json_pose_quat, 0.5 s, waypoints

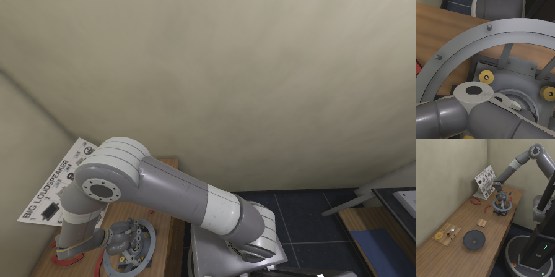R 163 428 63, 4 -40 -92, -100 -3 -3, 45, tips 0 29 122, 30 -53 61, 0 97 174, -30 -55 58. Base. Camera 14 140 865, 64 -13 -75, -20 -98 0
{"arm": {"position": [0.163, 0.428, 0.063], "rotation": [0.130, 0.701, -0.683, 0.158], "gripper": 0.045, "thumb": [0.000, 0.029, 0.122], "index": [0.030, -0.053, 0.061], "middle": [0.000, 0.097, 0.174], "ring": [-0.030, -0.055, 0.058]}, "base": [0.000, 0.000, 0.000]}

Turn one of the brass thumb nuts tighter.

{"arm": {"position": [0.174, 0.433, 0.062], "rotation": [0.120, 0.690, -0.697, 0.156], "gripper": 0.031, "thumb": [0.000, 0.030, 0.123], "index": [0.030, -0.053, 0.059], "middle": [0.000, 0.069, 0.182], "ring": [-0.030, -0.054, 0.057]}, "base": [0.000, 0.000, -0.001]}
